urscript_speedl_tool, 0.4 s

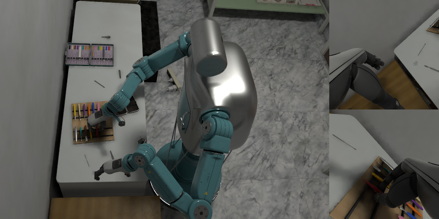R -140 1394 829, 0 100 0, -98 0 -19, 5, tips 15 32 125, 16 61 126, 7 44 74. L -41 1265 550, 0 100 0, 100 0 9, 96, tips 15 12 123, 21 -106 124, 4 -106 125. Base. Camera 1598, 10 82 57, 99 -13 0

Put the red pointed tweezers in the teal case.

speedl(in_tool([0.001, 0.001, 0.005, 0.00, 0.00, 0.00]), a=5) # right
rq_move(241) # right
set_thumb([0.000, 0.000, 0.000]) # right
set_index([0.000, 0.000, 0.000]) # right
set_middle([0.000, 0.000, 0.000]) # right
speedl(in_tool([0.000, 0.000, 0.000, 0.00, 0.00, 0.00]), a=5) # left
rq_move(0) # left
set_thumb([0.000, 0.000, 0.000]) # left
set_index([0.000, 0.000, 0.000]) # left
set_middle([0.000, 0.000, 0.000]) # left
set_base([0.000, 0.000, 0.000])
